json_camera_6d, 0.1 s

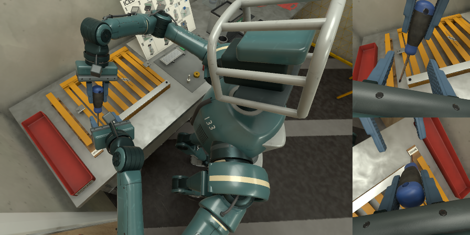R -264 -64 591, -23 81 54, -83 13 -55, 33. L -238 2 574, -58 -49 66, 81 -21 55, 56. Base. Camera 743, 4 -47 -88
{"right": {"position": [-0.264, -0.064, 0.591], "rotation": [0.513, 0.576, -0.636, -0.827, 0.133, -0.546], "gripper": 0.033}, "left": {"position": [-0.238, 0.002, 0.574], "rotation": [0.126, -0.848, -0.515, 0.808, -0.213, 0.549], "gripper": 0.056}, "base": [0.000, 0.000, 0.000]}

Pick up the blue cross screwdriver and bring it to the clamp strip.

{"right": {"position": [-0.273, -0.055, 0.594], "rotation": [0.444, 0.657, -0.609, -0.877, 0.180, -0.445], "gripper": 0.000}, "left": {"position": [-0.236, 0.013, 0.577], "rotation": [-0.033, -0.849, -0.528, 0.801, -0.338, 0.494], "gripper": 0.056}, "base": [0.000, 0.000, 0.000]}
